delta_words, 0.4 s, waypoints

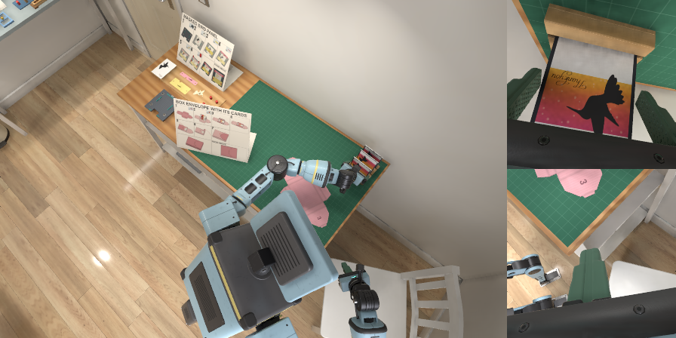R 299 1399 157, -14 74 66, 98 -1 22, 0. L 438 1492 633, 52 69 50, -70 0 71, 108. Base. Camera 2399, -6 91 40, 100 6 0

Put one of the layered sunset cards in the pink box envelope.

L right 0 tipaway 0 close 7 B500500500
